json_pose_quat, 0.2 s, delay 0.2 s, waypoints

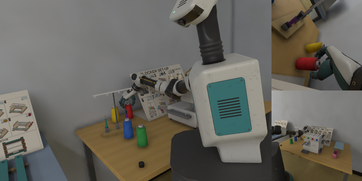R 519 -702 823, 21 -37 -91, 86 51 0, 56, tips 15 11 124, 24 82 125, 6 83 125, -10 40 66, -21 39 60. Base. Camera 147 637 1277, 21 -95 -25, -98 -19 -10
{"arm": {"position": [0.519, -0.702, 0.823], "rotation": [0.189, 0.484, 0.847, -0.108], "gripper": 0.056, "thumb": [0.015, 0.011, 0.124], "index": [0.024, 0.082, 0.125], "middle": [0.006, 0.083, 0.125], "ring": [-0.010, 0.040, 0.066], "little": [-0.021, 0.039, 0.060]}, "base": [0.000, 0.000, 0.000]}

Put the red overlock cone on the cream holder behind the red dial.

{"arm": {"position": [0.517, -0.702, 0.811], "rotation": [0.188, 0.485, 0.847, -0.107], "gripper": 0.045, "thumb": [0.015, 0.022, 0.123], "index": [0.023, 0.076, 0.125], "middle": [0.006, 0.077, 0.124], "ring": [-0.010, 0.040, 0.064], "little": [-0.021, 0.039, 0.058]}, "base": [0.000, 0.001, 0.000]}
